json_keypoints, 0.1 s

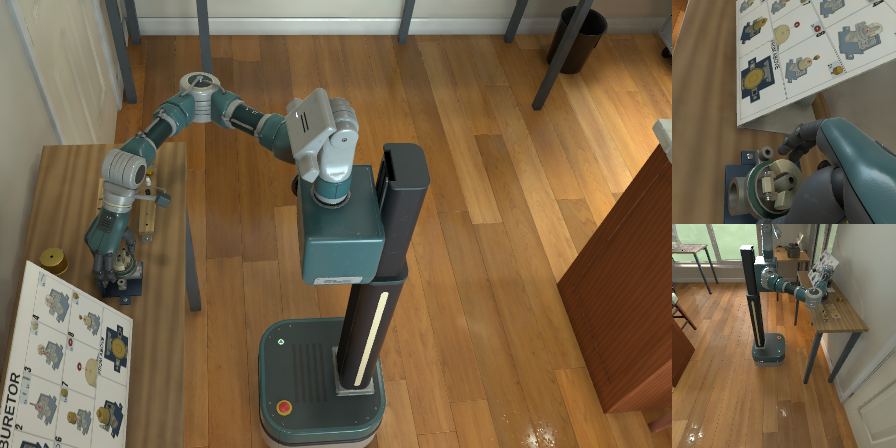R 505 10 941, -3 3 -100, 48 88 1, 68, tips 15 5 125, 24 88 126, 6 88 125, -10 41 65, -22 39 59. Base. Camera 217 815 2193, -13 -58 -81, -99 9 9
{"arm": {"points": [508.9, 6.3, 1060.4, 484.2, -28.7, 939.9, 526.2, 48.9, 941.2], "thumb": [15.1, 4.8, 124.6], "index": [23.7, 88.2, 125.5], "middle": [6.3, 88.0, 125.0], "ring": [-9.5, 40.7, 65.5], "little": [-21.6, 39.3, 58.9]}, "base": [0.0, 0.0, 0.000]}

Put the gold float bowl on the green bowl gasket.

{"arm": {"points": [510.4, 6.5, 1092.0, 485.8, -28.8, 971.5, 527.5, 49.7, 972.8], "thumb": [15.1, 5.0, 124.6], "index": [23.6, 88.4, 125.5], "middle": [6.3, 87.9, 125.0], "ring": [-9.5, 40.0, 65.4], "little": [-21.6, 39.4, 58.9]}}
